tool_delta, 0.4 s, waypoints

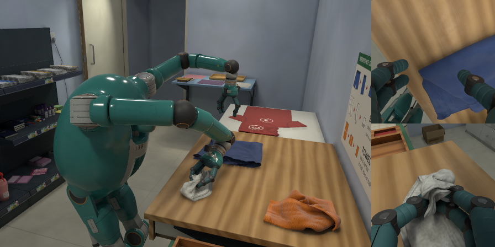R 59 581 990, -52 52 -68, -80 0 60, 2, tips 0 -10 146, 12 11 147, -12 6 147. L 233 451 1495, -1 100 0, 69 0 -73, 66, tips 0 42 145, 12 -41 147, -12 -41 147. Base. Camera 1476, 1 33 94, 100 -3 0

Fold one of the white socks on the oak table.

R496499498500500500499t500501500i500499500m500501499 L500500501500500500501t500500500i500500500m500500500 B500500500
